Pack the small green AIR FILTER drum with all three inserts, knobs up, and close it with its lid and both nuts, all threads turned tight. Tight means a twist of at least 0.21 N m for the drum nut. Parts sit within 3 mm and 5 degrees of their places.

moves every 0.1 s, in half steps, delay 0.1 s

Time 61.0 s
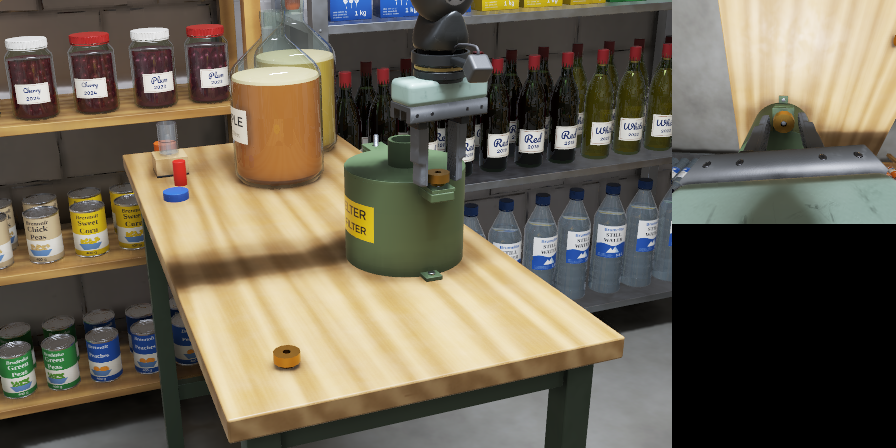C521 R531584499500600500423500436040e453492469

R500500500500388500500e505498479
R500500500502424499500
R498500501502472499500
R501498497500496500500
R500500500
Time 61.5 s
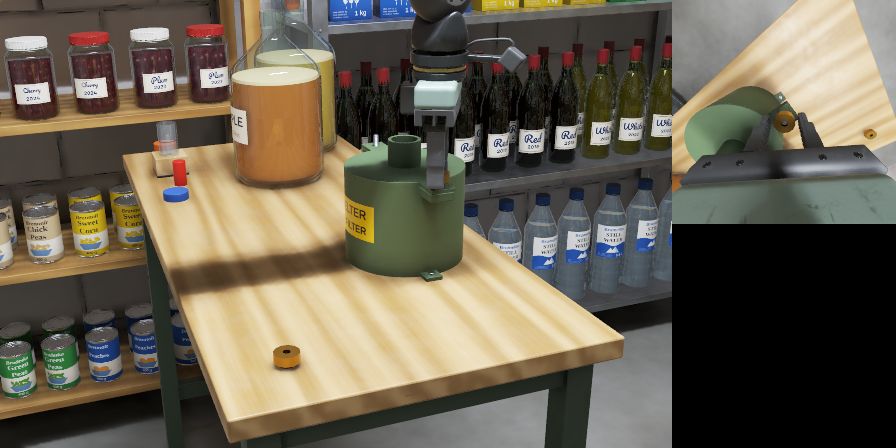C521 R531583499500600500479500402040e454492466

R500502500500500500485
R500500500
hold
hold
R500498500500504500500
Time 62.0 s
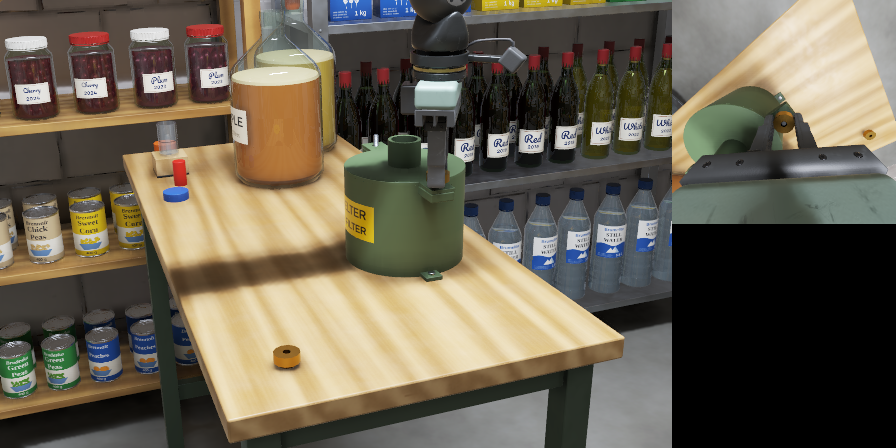C521 R532584499500600500480500402028e454492466

R500500500500540500500
R500500500500586500500
R500500500500610500500
R500500500500614500500
R500500500500614500500e489504531
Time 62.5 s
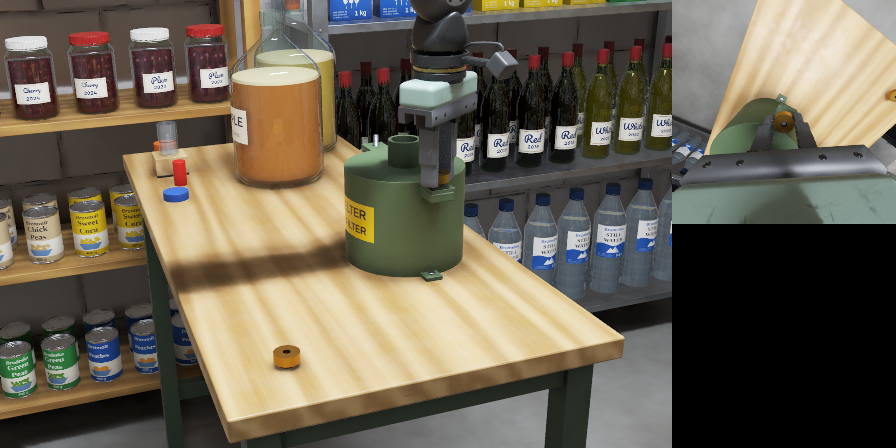C521 R532584499500600500431500427028e453492469

R500500500500616500500
R500500500500616500500
R500500500500614500500
R500500500498614501500
R498500501498616501500
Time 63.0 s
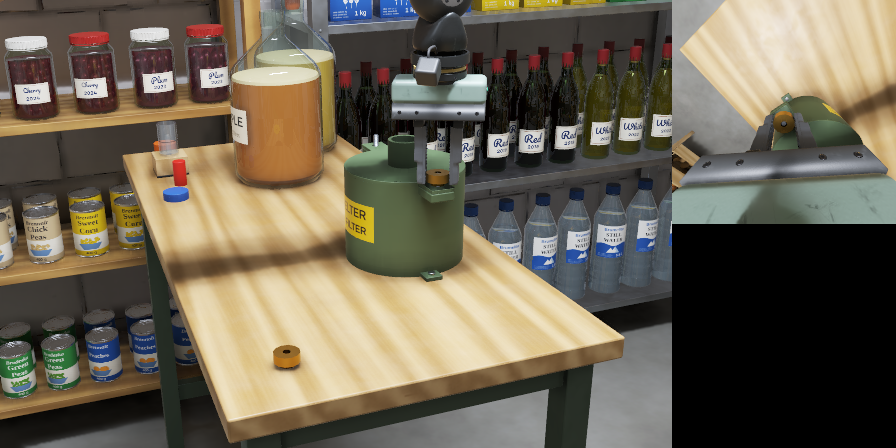C521 R532584499500600500404500529028e450493476

R498500501500616500500e490510528
R498500501500614500500
R498500501500614500500
R498500501500614500500
R498500501500614500500
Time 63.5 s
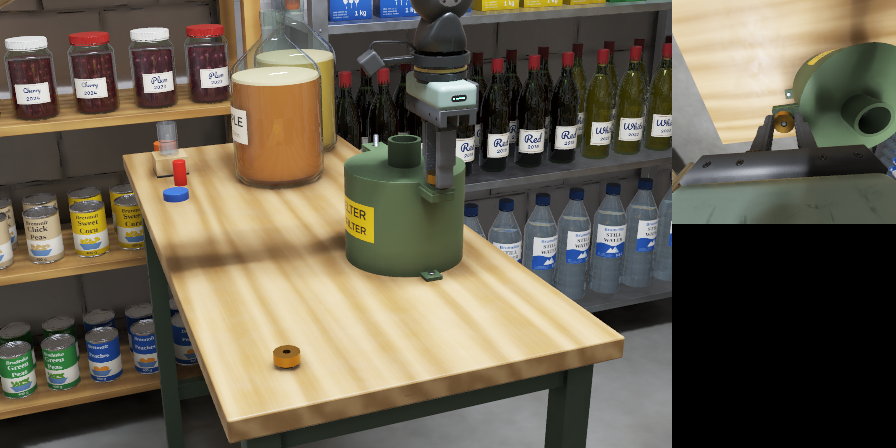C521 R532584499500600500494500600029e447497484

R498500501500616500500e492516524
R498500501500616500500
R498500501500614500500
R498500501500614500500
R498500501500614500500
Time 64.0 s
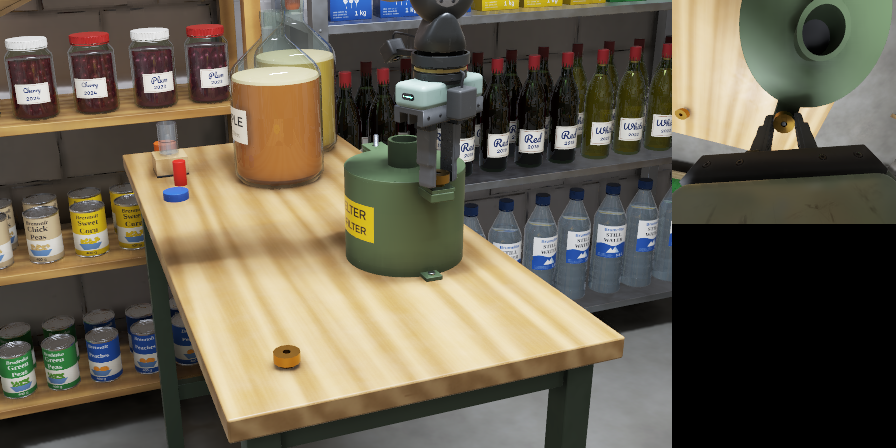C521 R532584499500600500587500550028e445501489

R498500501500616500500e493518522
R498500501500616500500
R498500501500614500500
R498500501500614500500
R498500501500614500500
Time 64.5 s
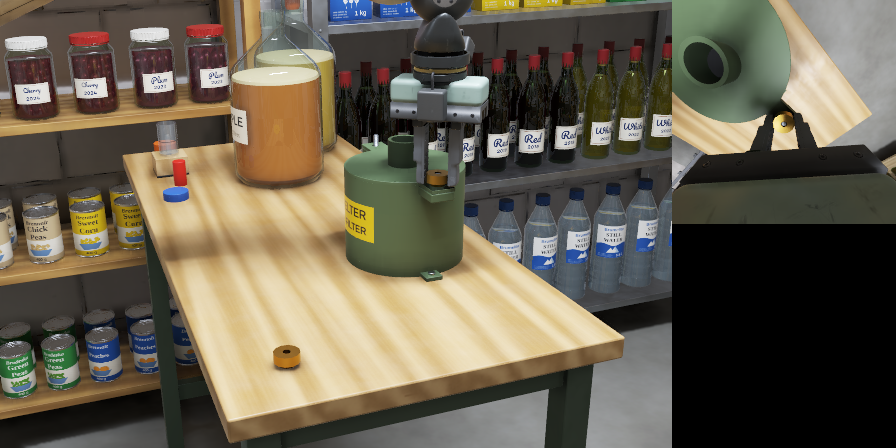C521 R532584499500600500583500445028e443505493

R500500500500612500500e495520516
R500500500500576500500
R500500500500528500500
R500500500500506500500
hold
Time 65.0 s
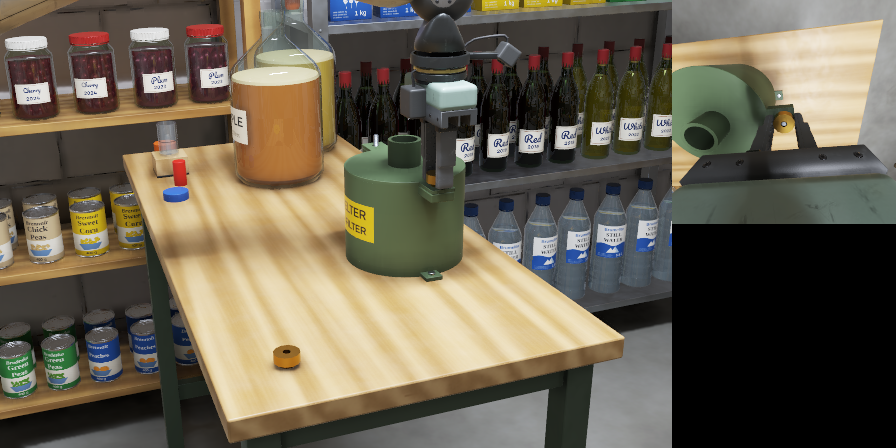C521 R532584499500600500531500405028e443508496

hold
R500500500500500500511
hold
hold
R500500500
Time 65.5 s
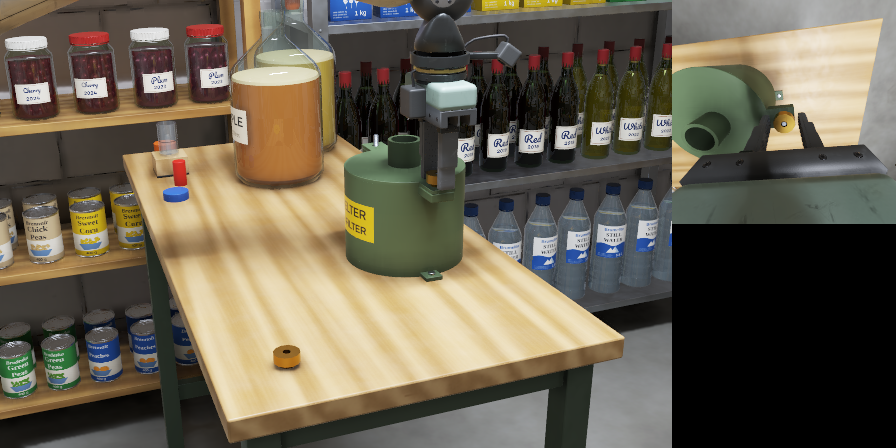C521 R532584499500600500530500405039e443508496

R500500500500496500500
R500500500500460500500
R500500500500414500500
R500498500500392500500
R500500500500388500500e502486487
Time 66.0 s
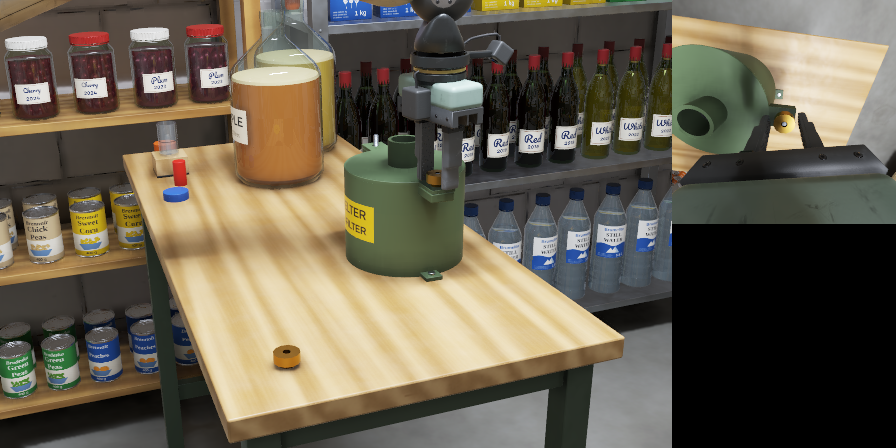C521 R532584499500600500568500427039e443505494

R500500500500388500500
R500500500500388500500
R500498500500386500500
R500500500500386500500e504488487
R500500500500386500500
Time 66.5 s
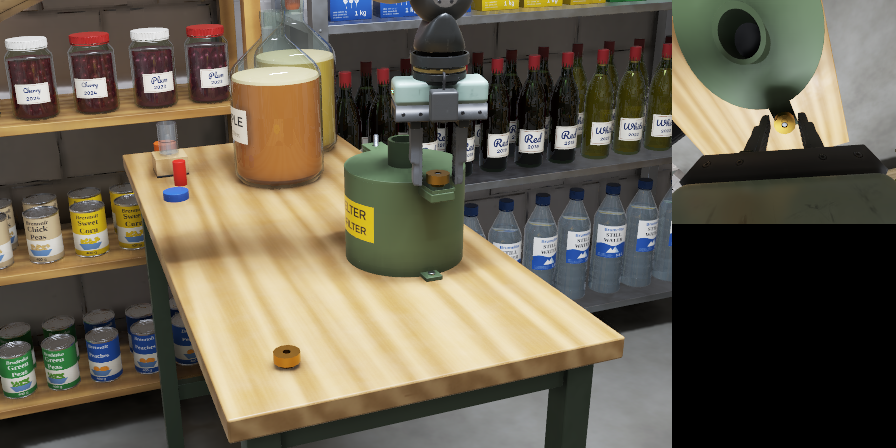C521 R532584499500600500597500526039e445501489

R500500500500386500500
R501498497500388500500
R499500498500388500500
R498500501500388500500e505488484
R500500500500386500500
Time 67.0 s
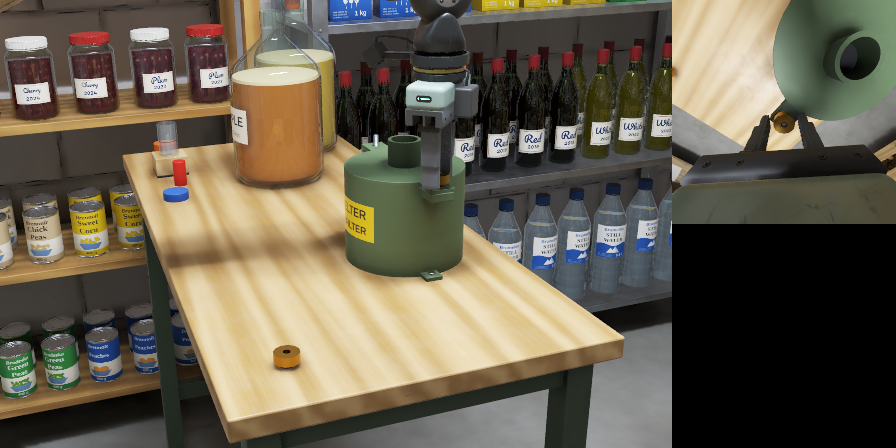C521 R531584499500600500532500595039e446498485

R500502500500386500500
R502500499500388500500
R500498500500388500500
R500500500500388500500e507494483
R500500500500386500500
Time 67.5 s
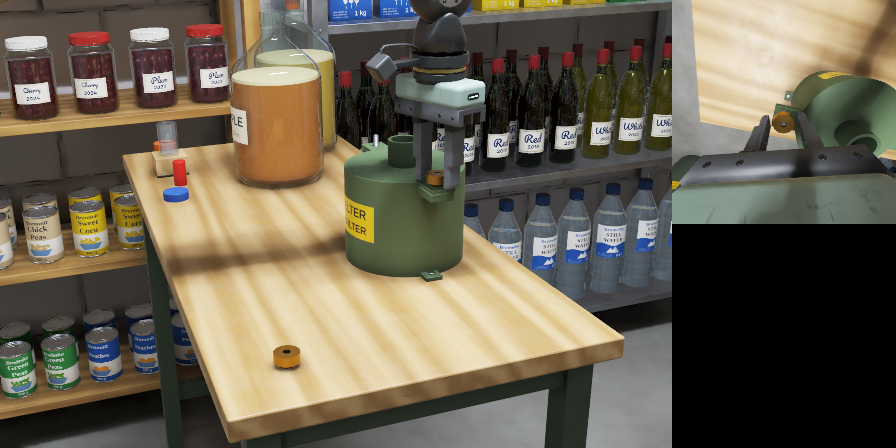C521 R532584499500600500431500572039e449494479

R499500503500386500500
R500498500500388500500
R500500500500388500500
R500502500500386500500
R500500500500390500500e507496483
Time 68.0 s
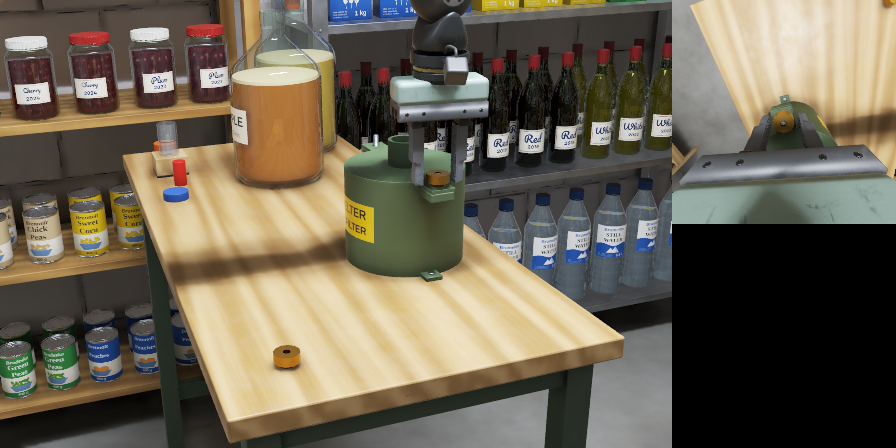C521 R531584499500600500408500461039e452493471

R500500500500426500500
R500500500500472500500
hold
hold
R500500500500502500478
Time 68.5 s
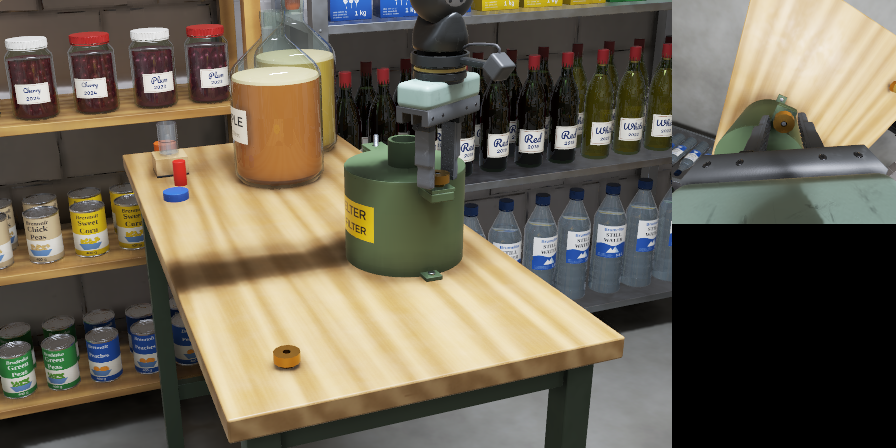C521 R531584499500600500433500425039e452492470

hold
hold
hold
R500500500500502500500
R500500500500538500500
R500500500500584500500
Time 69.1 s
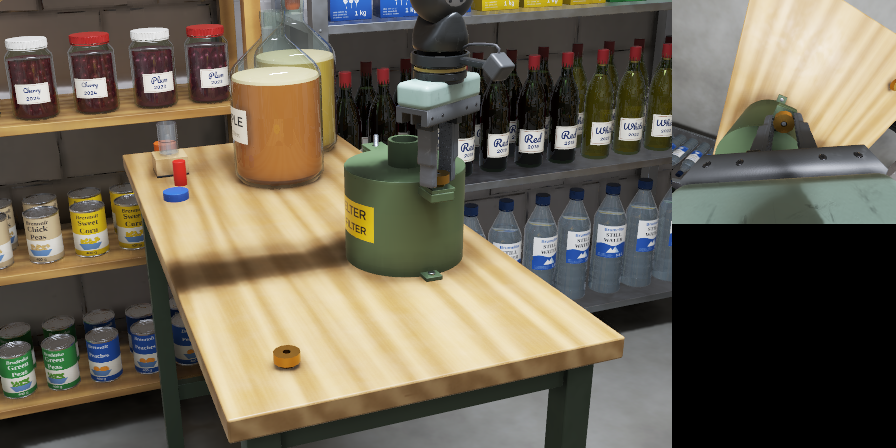C521 R532584499500600500424500435028e452493471

R500500500500606500500
R500500500500608500500
R500500500500610500500
R500500500500610500500
R500500500500610500500e488510529
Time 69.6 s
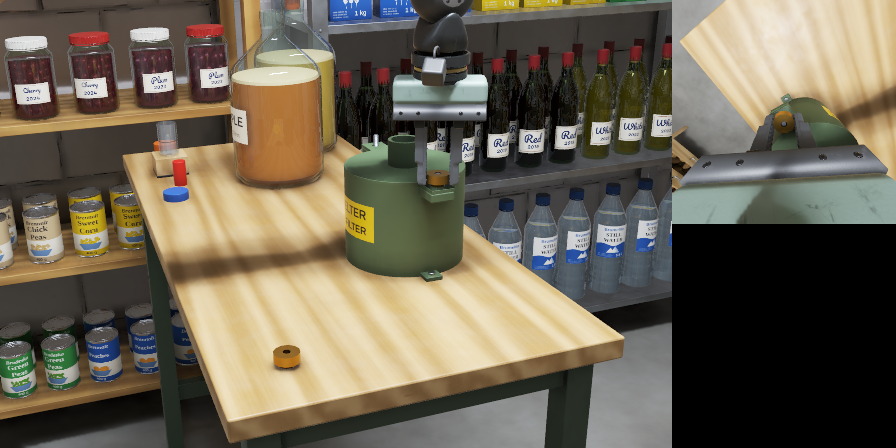C521 R532584499500600500405500532028e450494476

R498500501500610500500
R498500501498610501500
R498500501498610501500
R498500501500610500500
R498500501500610500500
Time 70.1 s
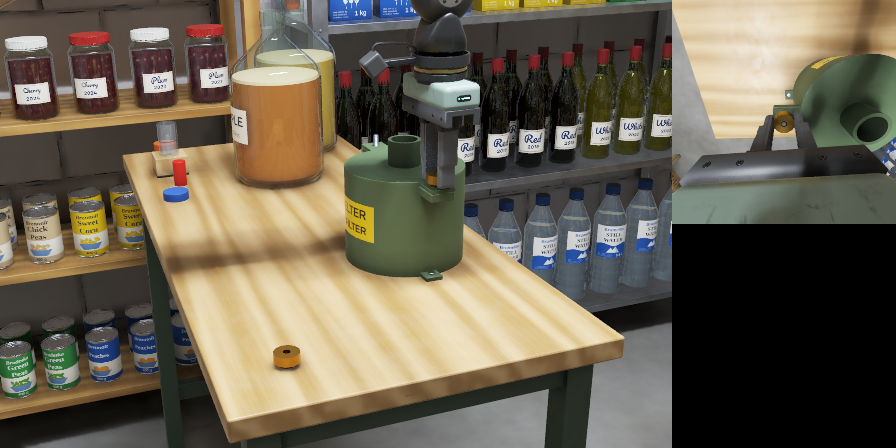C521 R532584499500600500482500598028e447496482

R498500501500610500500
R498500501500610500500e491514525
R498500501500610500500
R498500501500610500500
R498500501500610500500
